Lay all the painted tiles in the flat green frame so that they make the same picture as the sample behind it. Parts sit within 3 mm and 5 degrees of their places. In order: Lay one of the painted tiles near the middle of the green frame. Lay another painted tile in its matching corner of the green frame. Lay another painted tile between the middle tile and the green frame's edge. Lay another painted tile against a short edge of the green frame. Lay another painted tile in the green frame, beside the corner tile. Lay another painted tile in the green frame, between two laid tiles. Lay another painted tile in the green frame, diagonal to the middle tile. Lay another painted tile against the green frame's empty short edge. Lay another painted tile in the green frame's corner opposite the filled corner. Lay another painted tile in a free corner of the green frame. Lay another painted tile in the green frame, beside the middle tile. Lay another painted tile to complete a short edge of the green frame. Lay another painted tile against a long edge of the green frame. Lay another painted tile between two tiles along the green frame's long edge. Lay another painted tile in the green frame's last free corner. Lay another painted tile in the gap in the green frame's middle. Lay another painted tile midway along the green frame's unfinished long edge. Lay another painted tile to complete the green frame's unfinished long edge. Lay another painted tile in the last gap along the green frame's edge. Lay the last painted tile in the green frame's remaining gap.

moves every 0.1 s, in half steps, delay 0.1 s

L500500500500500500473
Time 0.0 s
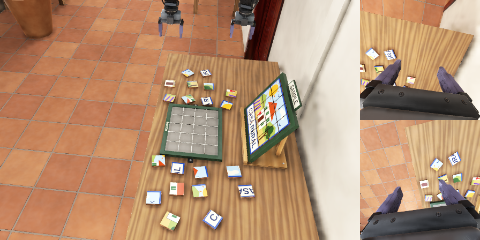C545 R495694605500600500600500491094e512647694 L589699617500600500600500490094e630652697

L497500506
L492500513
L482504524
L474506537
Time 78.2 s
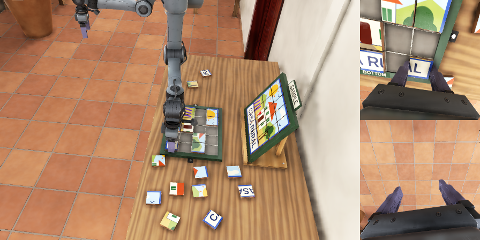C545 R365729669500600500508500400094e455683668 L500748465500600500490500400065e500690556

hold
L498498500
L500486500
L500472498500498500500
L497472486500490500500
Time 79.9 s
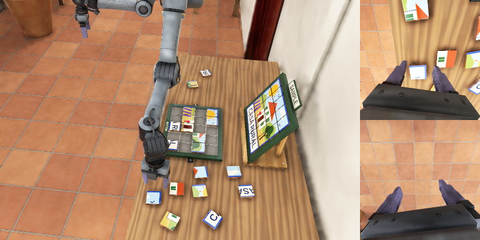C545 R365729669500600500508500400094e455683668 L485741407500600500599500486067e489671492

L492504475500480500500
L495504490498492500500
L498502498
L500504502
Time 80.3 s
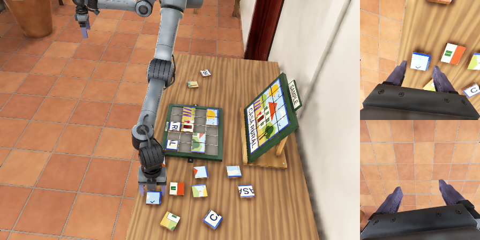C545 R365729669500600500508500400094e455683668 L484741402500600500600500501067e487667488

hold
hold
hold
L502520500500502500500
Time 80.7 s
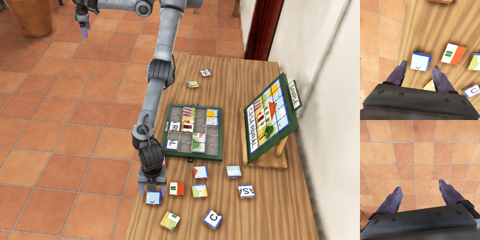C545 R365729669500600500508500400094e455683668 L484742402500600499600500500067e487667488

L502538500500504500500
L502538500
L500530500
L500520500
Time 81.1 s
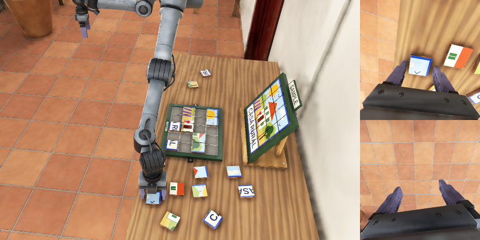C545 R365729669500600500508500400094e455683668 L484749402500600500600500499067e487665486

L500512500500500500460
L500504500500500500460
L500500498500500500460
hold
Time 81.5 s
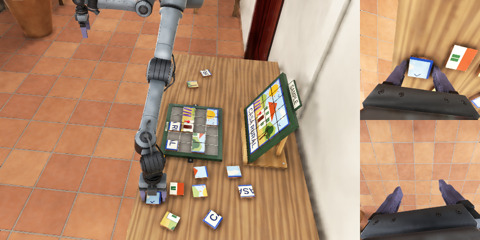C545 R365729669500600500508500400094e455683668 L484751402500600500600500499067e487664485

L500500500
L500500500500500500460
L500500500500500500490
L500500500500500500490
L500498500500500500490
L500486500
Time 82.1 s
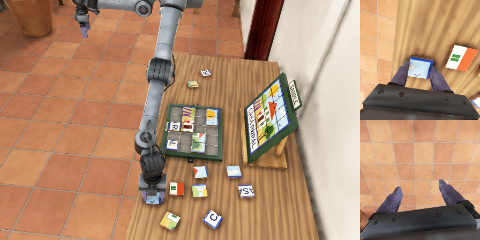C545 R365729669500600500508500400094e455683668 L484751402500600500600500499054e487664485

L502474502500502500500
L509466509500508500500
L520464520500516500500
L540472538500530500500
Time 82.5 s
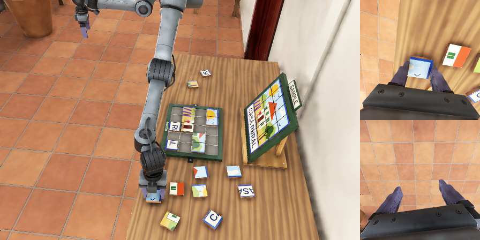C545 R365729669500600500508500400094e455683668 L486745403500600499600500494054e489670491

L555482555502544500500
L569490570502554500500
L575494575500560500500
L580498579500562498500
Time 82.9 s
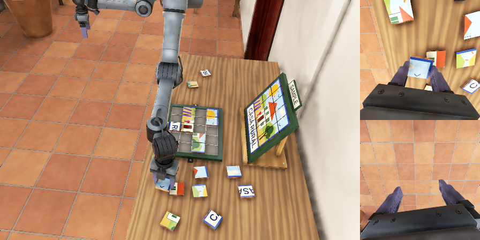C545 R365729669500600500508500400094e455683668 L498741416499600499591500460054e499682508

L579500577502562498500
L577500577502562500500
L577500577500562500500
L577502577500562500500
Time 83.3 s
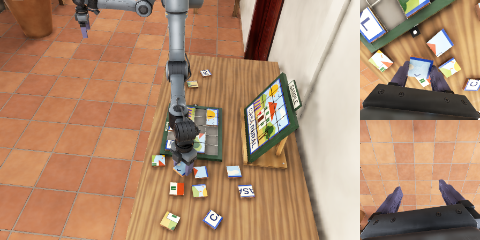C545 R365729669500600500508500400094e455683668 L516740433500600500562500421054e504688525

L577502577502562500500
L575502575500562500500
L573504574500560498500
L564508564500550498500
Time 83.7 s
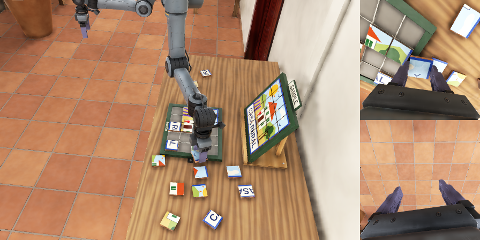C545 R365729669500600500508500400094e455683668 L533741451499600499518500402054e502690537

L551510550500540500500
L531510529500526500500
L515510515502514500500
L507508507502506500500
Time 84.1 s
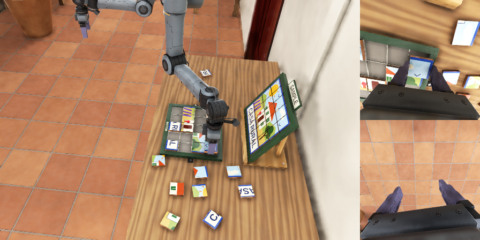C545 R365729669500600500508500400094e455683668 L543743460500600500492499400054e501690540

hold
hold
hold
L500500500
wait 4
L500508502
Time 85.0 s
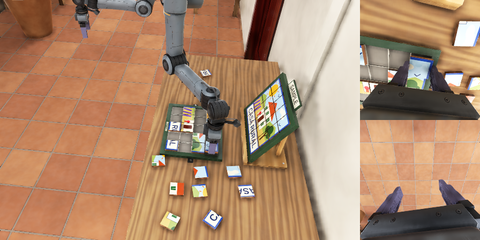C545 R365729669500600500508500400094e455683668 L543744461500600500490500400054e501690540

L500516502
L500518502
L500514500
L500510500
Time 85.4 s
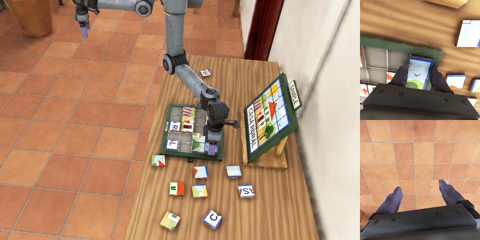C545 R365729669500600500508500400094e455683668 L543747461500600500490500400054e501690541

L502506500500500500513
L500504500
hold
hold
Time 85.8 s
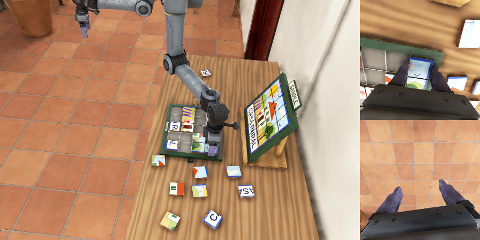C545 R365729669500600500508500400094e455683668 L543748461500600500490500400054e502690541

hold
hold
L500498500
L500486500
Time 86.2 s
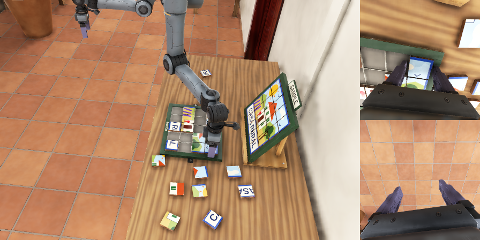C545 R365729669500600500508500400094e455683668 L543748461500600500490500400067e501690541

L500472498
L495472488500502500500
L487476473500504500500
L475470452500506500500
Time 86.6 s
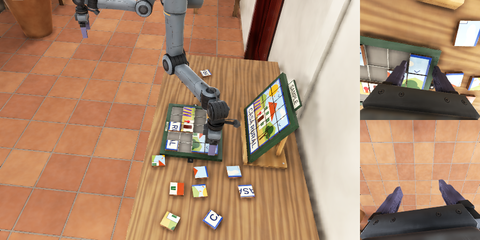C545 R365729669500600500508500400094e455683668 L542743459500600500489500401067e501690539

L468464433500508500500
L460466417500510500500
L453472410500510500500
L451474406500510500500
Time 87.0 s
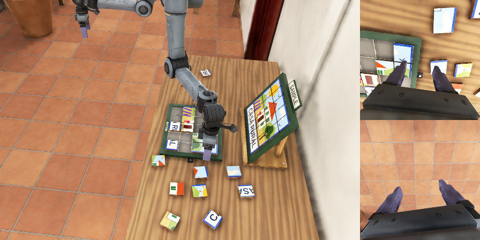C545 R365729669500600500508500400094e455683668 L535736443500600500483500402067e504688526

L453476406500510500500
L453470406498512500500
L453464406498512500500
L453458406498512500500
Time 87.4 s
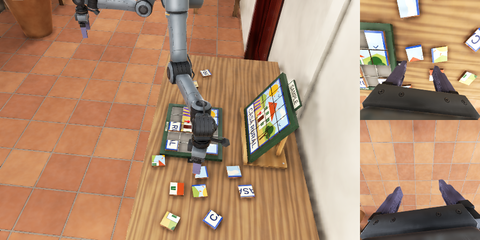C545 R365729669500600500508500400094e455683668 L524730422500600500474500403067e506682508

L453450406498510500500
L453440406500510502500
L453430406500512502500
L453414406498512500500
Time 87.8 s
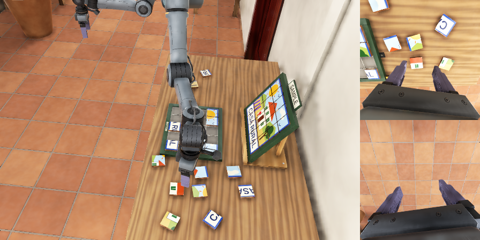C545 R365729669500600500508500400094e455683668 L513718401500600501466501406067e505668488

L453404410498510500500
L461402421500508500500
L470412439500508500500
L480440462
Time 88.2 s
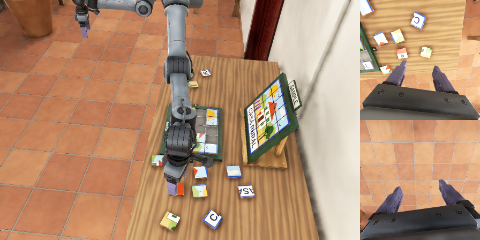C545 R365729669500600500508500400094e455683668 L504697383500600501459501409067e503647471

L488470481498502500500
L495490492
hold
hold
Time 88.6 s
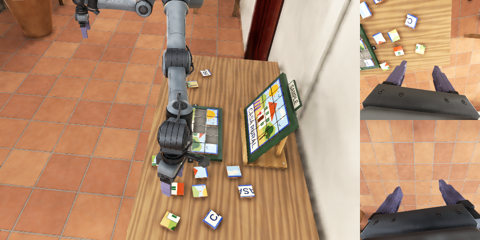C545 R365729669500600500508500400094e455683668 L502691378500600500458500409067e502643468

hold
hold
R500506500 L500506500
R500516500e500516500 L500516500e498516500
R500526500e500530500 L500528500e498530500
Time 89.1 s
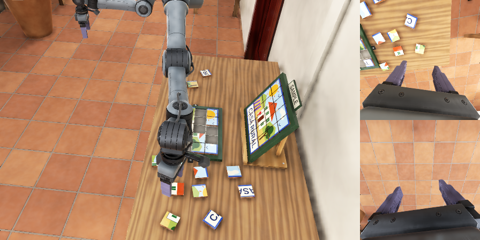C545 R365730669500600500508500400094e455684668 L502692378500600500458500409067e502644469

R500534500e500538500 L500536502e498538500
R500542500e500538500 L500542500e498540500
R500550500e502540500 L500550500e500540500
R500548500e502540500 L500548500e500540500
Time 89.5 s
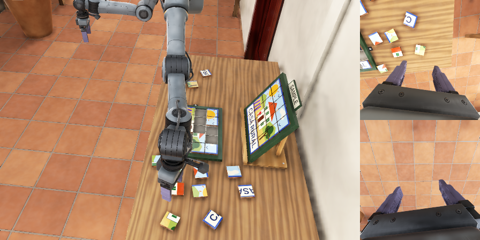C545 R365739669500600500509500400094e455693668 L502701378500600500458500409067e502653469

R500542500e500540500 L500540500e500540500
R500538500e500540500 L500538500e500540500
R500536500e500540500 L500536500e500538500
R500538500e500540500 L500538500e500538500
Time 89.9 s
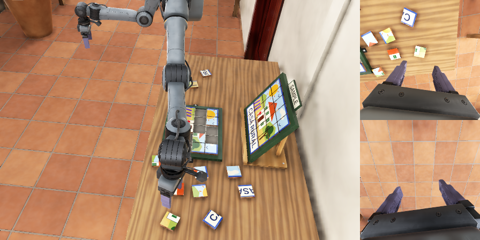C545 R365747669500600500509500400094e455699668 L502709378500600500458500409067e502660469

R500542500e500540500 L500540500e500540500
R500540500e500540500 L500540500e498540500
R500538500e500540500 L500540500e498538500
R500536500e500540500 L500538500e500538500
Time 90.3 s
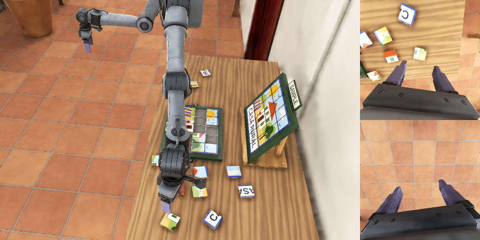C545 R365756669500600500508500400094e455708668 L502718378500600500458500409067e502669469

R500538500e500540500 L500538500e500538500
R500540500e500540500 L500538500e500538500
R500540500e500540500 L500538500e500540500
R500538500e500540500 L500538500e500540500
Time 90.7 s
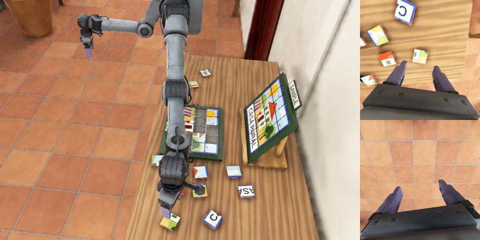C545 R365766669500600500508500400094e455719668 L502728378500600500458500409067e502680469

R500538500e500540500 L500538500e498540500
R500540500e500540500 L500540500e500540500
R500540500e500540500 L500540500e500538500
R500536500e500540500 L500536500e500538500
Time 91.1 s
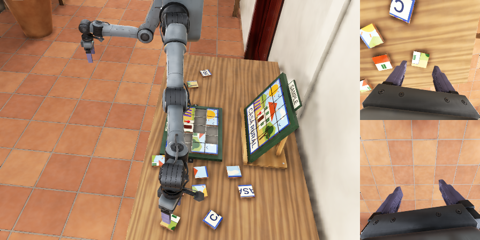C545 R365775669500600500508500400094e455728668 L502737378500600500458500409067e502689469

R500526500e498538500 L500526500e498536498
R500514500e498524500 L500514500e498524498
hold
hold
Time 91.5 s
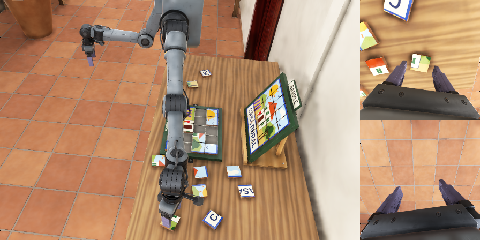C545 R365780669500600500509500400094e455734668 L502741378500600500458500409067e502694469

hold
hold
R500500500 L496520500500502500500
L492538501500504500500
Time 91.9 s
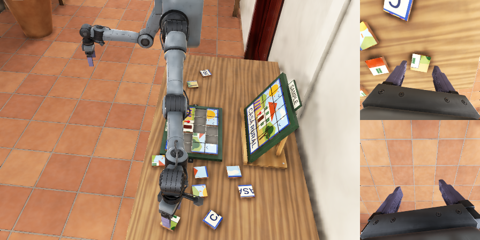C545 R365780669500600500508500400094e455734668 L501743378500600500457500410067e502694469

L492540501
L496534500
L500522500
L500512500
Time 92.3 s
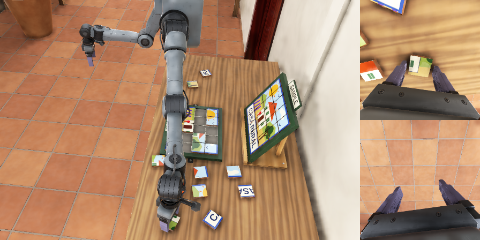C545 R365780669500600500508500400094e455734668 L500750379500600500456500410067e502694469

hold
hold
L500500500500500500460
L500500500500500500460
L500500500500500500460
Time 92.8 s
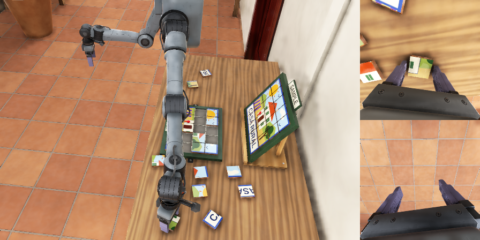C545 R365780669500600500508500400094e455734668 L500751378500600500456500410065e502694469

L500500500500500500460
L500500500500500500490
L500500500500500500490
L500498500500500500490
L500484500
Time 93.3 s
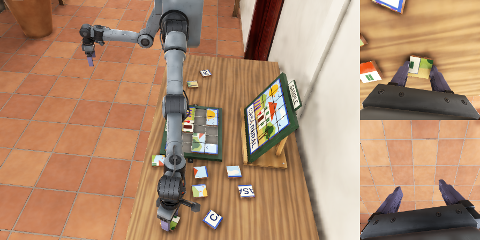C545 R365780669500600500508500400094e455734668 L500751379500600500456500410054e502695469

L500470500
L500462500
L500462500
L500472498
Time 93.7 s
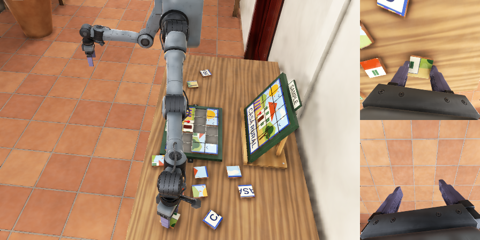C545 R365780669500600500508500400094e455734668 L500743379500600500456500410054e502694469

L500482500
L500492500
hold
hold
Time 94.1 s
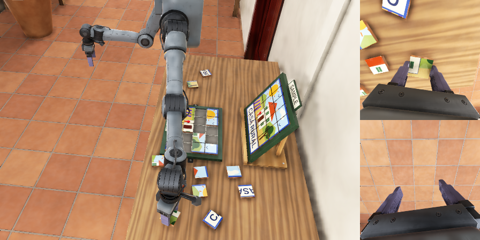C545 R365780669500600500508500400094e455734668 L500741378500600500456500410054e502694469

hold
R500498500 L500496500
R500490500e500490500 L500490500e500490500
R500480500e500478500 L500480500e500478500
R500470500e500466500 L500468500e500468500
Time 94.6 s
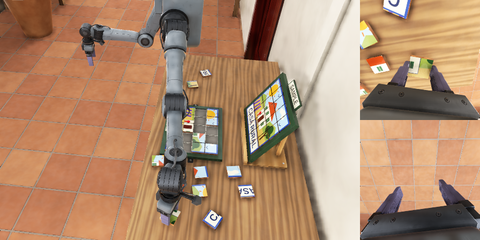C545 R365778669500600500508500400094e455733668 L500739379500600500456500410054e501693469

R500460500e500460500 L500458500e500460500
R500452500e498458500 L500452500e500456500
R500446498e498458498 L500446500e500456498
R500452498e498460498 L500452500e498458498
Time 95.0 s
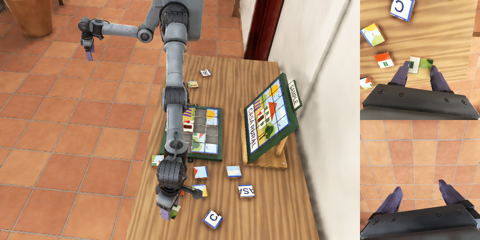C545 R365767669500600500509500400094e455722668 L500728379500600500456500410054e501682468

R500460500e500460500 L500460498e498460500
R500462502e500460502 L500462500e500460500
R500464500e500460500 L500462500e500460500
R500462500e500460500 L502460500e500460500
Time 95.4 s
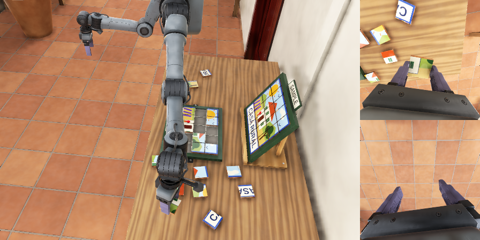C545 R365759669500600500508500400094e455715668 L500720379500600500456500410054e501675468

R500458500e500460500 L500458500e500460500
R500462500e500460500 L500460500e500460500
R500462500e500460500 L500462500e500460500
R500460500e500460500 L500462500e500460500
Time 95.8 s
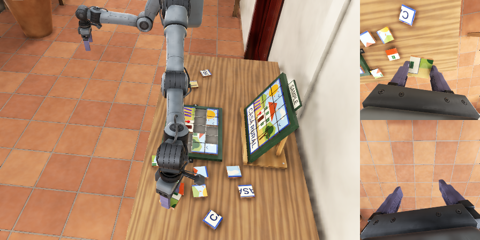C545 R365749669500600500508500400094e455704668 L500710379500600500456500410054e501664468

R500460500e500460500 L500460500e500460500
R500460500e500460500 L500458500e500458500
R500460500e500460500 L500458500e500458500
R500460500e500460500 L500458500e500458500
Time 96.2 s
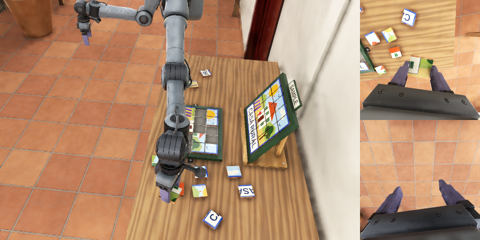C545 R365741669500600500508500400094e455697668 L500702379500600500456500410054e501657468

R500460500e500460500 L500460500e498460500
R500462500e500460500 L500462500e498460500
R500468500e500460500 L500468500e500460500
R500480500e500468500 L500478500e500468500
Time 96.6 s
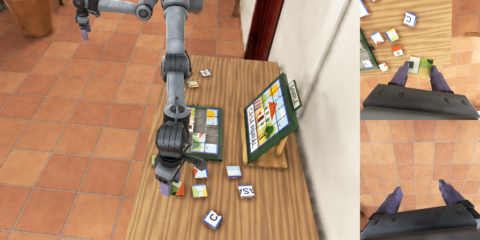C545 R365732669500600500508500400094e455688668 L500693379500600500456500410054e501648468

R500490498e500484500 L500490500
hold
hold
hold
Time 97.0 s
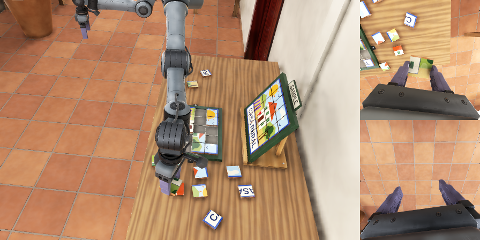C545 R365730669500600500508500400094e455684668 L500691379500600500456500410054e502644469

hold
B495501503
B483504511
R506502499 B468507520
B455510527
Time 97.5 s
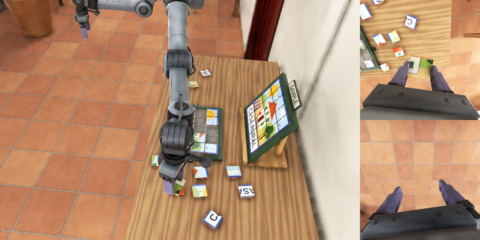C545 R367729665500600500511500401094e461684665 L510691378500600500458500409054e513644468

B448512531
B447512532
B450511530
B457510526
